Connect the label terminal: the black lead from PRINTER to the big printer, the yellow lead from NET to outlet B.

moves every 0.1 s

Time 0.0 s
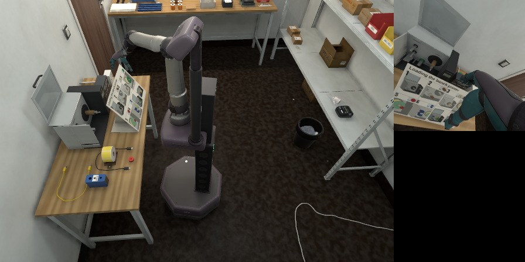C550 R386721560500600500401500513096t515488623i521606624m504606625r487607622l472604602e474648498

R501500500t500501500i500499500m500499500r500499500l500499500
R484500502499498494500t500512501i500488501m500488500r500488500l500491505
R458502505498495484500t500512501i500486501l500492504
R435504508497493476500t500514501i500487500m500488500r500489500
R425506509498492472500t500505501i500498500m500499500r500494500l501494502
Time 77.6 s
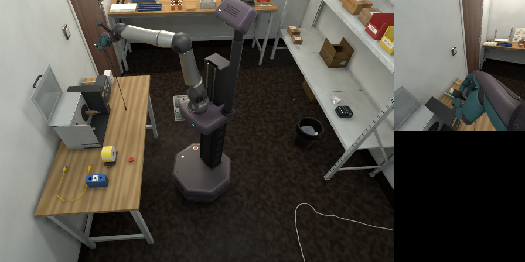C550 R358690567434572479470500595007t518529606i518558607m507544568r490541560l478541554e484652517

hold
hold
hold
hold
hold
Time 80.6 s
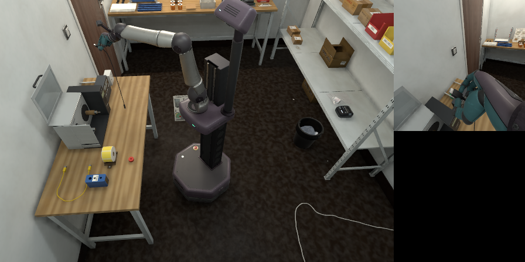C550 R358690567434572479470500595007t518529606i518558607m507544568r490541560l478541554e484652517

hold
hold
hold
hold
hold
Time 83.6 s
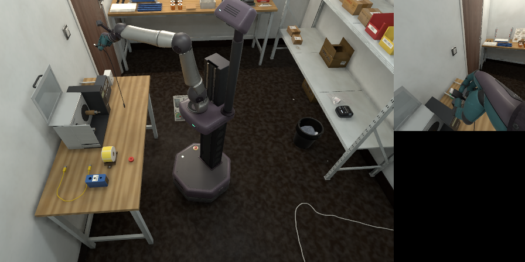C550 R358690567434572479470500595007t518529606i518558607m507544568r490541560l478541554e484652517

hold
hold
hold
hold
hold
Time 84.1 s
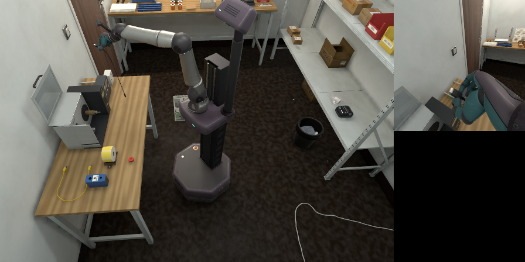C550 R358690567434572479470500595007t518530606i518559608m507544568r490541561l479540555e484652517

hold
hold
hold
hold
hold
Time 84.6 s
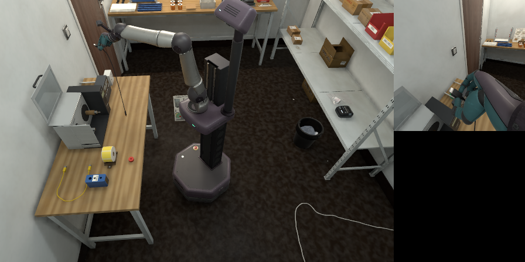C550 R358690567434572479470500595007t519530606i518559608m507544568r490541561l479540555e484652517

Rt500502499i501497498
hold
hold
hold
hold
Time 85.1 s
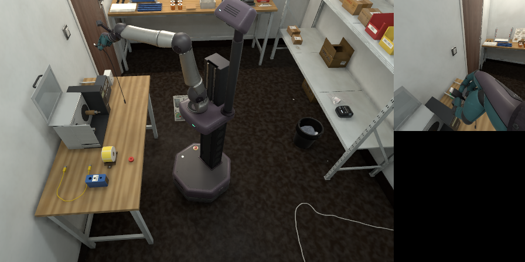C550 R358690567434572479470500595006t519530606i519559608m507544568r490541561l479540555e484652517

hold
hold
hold
hold
hold
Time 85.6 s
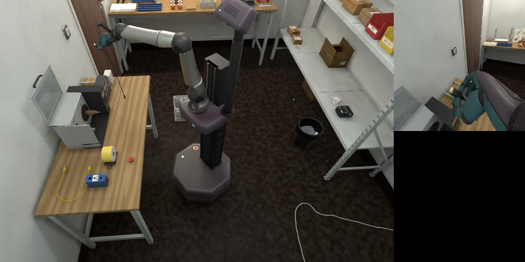C550 R358690567434572479470500595006t519530606i519559608m507544568r490541561l479540555e484652517

hold
hold
hold
hold
hold
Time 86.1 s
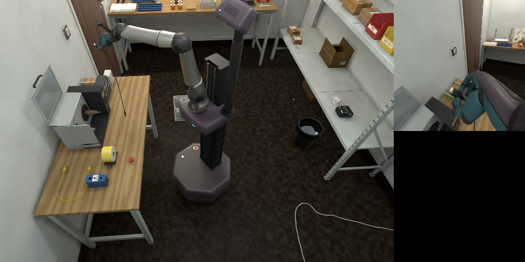C550 R358690567434572479470500595006t519530606i519559608m507544568r490541561l479540555e484652517

hold
hold
hold
hold
hold
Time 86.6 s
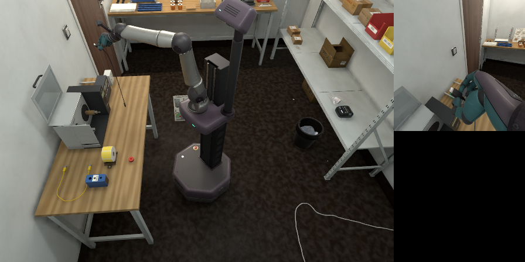C550 R358690567434572479470500595006t519530606i519559608m507544568r490541561l479540555e484652517

hold
hold
hold
hold
hold
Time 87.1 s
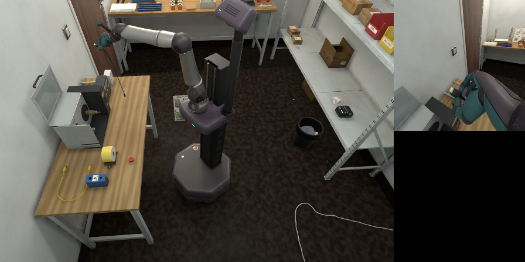C550 R358690567434572479470500595006t519530606i519559608m507544568r490541561l479540555e484652517

hold
hold
hold
hold
hold
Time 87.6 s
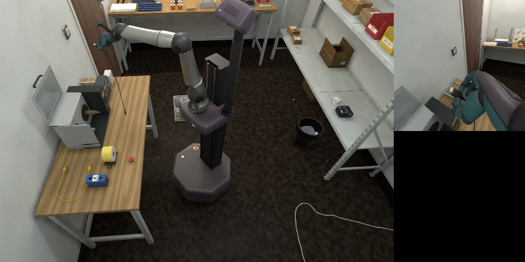C550 R358690567434572479470500595006t519530606i519559608m507544568r490541561l479540555e484652517

hold
hold
hold
hold
hold
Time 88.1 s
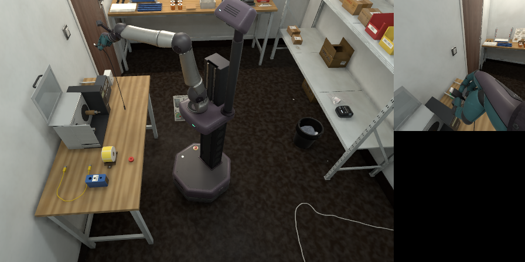C550 R358690567434572479470500595006t519530606i519559608m507544568r490541561l479540555e484652517

hold
hold
hold
hold
R502499498500502501500
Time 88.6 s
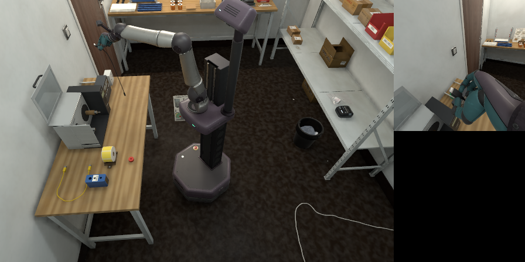C550 R358690567434572479470500595006t519530606i519559608m507544568r490541561l479540555e484652517

R503499496500504501500
R505500492500507500500
R506500489500509500500
R507500486500512500500
R508499483500514500500
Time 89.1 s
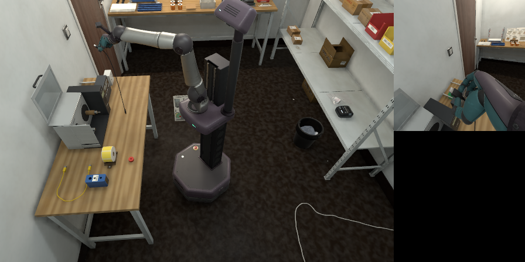C550 R360691565433572484477500597006t519530606i519559608m507544568r490541561l479540555e486652514

R510499480500517500500
R511499477500520500500
R513499474500523500500e497504474
R513499472500526500500e492507469
R514499468501529500500i500495498m500500499r499500499
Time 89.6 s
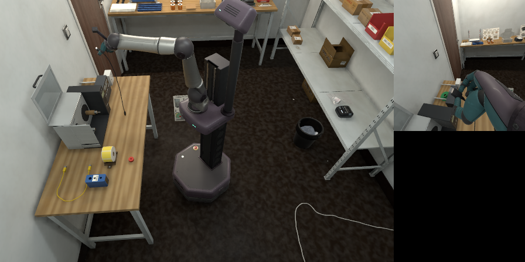C550 R364690555431572505508501600006t519530606i519559608m507544568r490541561l479540555e486653506

R515499466501531500500t499502499r499501498l500500499
R515499465501531500500t500503499m500500498l500500498
R515500467500530500500t500503498i501494497m500500497r500501498
R513500471500527500500r500501498l500501498
R512501474500524500500i501494497m500500498r500501498
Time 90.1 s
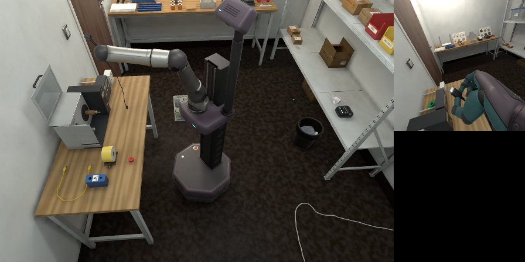C550 R371690543439571534549500587006t519531607i518559608m507544564r490542558l478541553e478660491

R510501478500521500500t499503498r500501498
R509502480499519500500
R507505484499516500500
R506509487499513500500
R505514491500510499500t499502498i501495497m500501499l500500499
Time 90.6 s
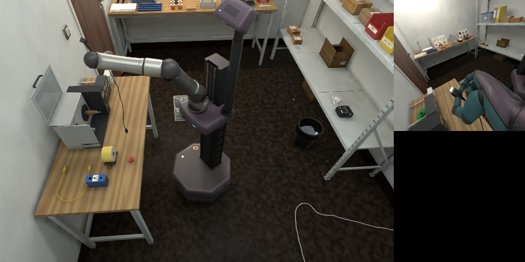C550 R375691535449571549570500572005t519531607i518559608m507544564r490543556l478542552e470667483

R504517495500507499500t499500498i501496498m500500501r500500501l501500500
R502521499t499500499m500500502r500499502l501499502
R501523504499502500500m500499503r500499503
R500526510m500499503l500499502
R500527515498500499500
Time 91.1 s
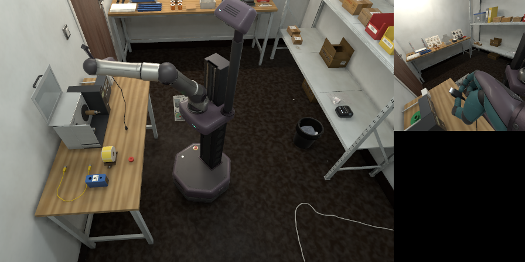C550 R375700535453572552574500567006t518530607i519559608m507544566r490542559l479540553e468669481

R500520513
hold
R501503503500500500500
hold
hold
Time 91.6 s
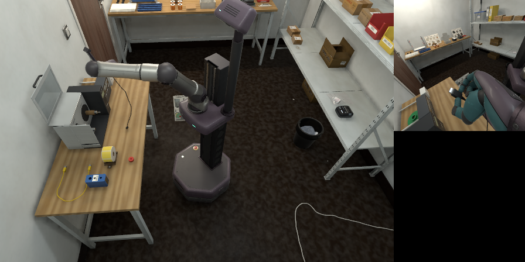C550 R375705537454572551574500567006t518530607i519559608m507544567r490542559l478540554e467670481

hold
hold
R501499502
Rt500501499m500500501r500499501l501500501
hold
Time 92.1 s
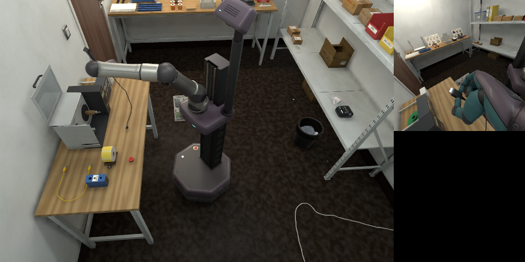C550 R375705538454572551574500567006t518530607i519559608m507544567r490542560l478540554e467670481

hold
hold
hold
hold
hold
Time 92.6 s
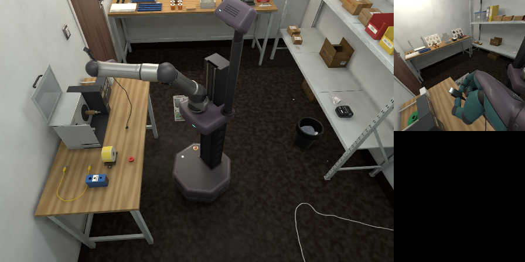C550 R375705538454572551574500567006t518530607i519559608m507544568r490541560l479540555e467669481

R500502503
R499513512499500500500
R499527523499500499500
R498540535498500498500
R498547541497500498500
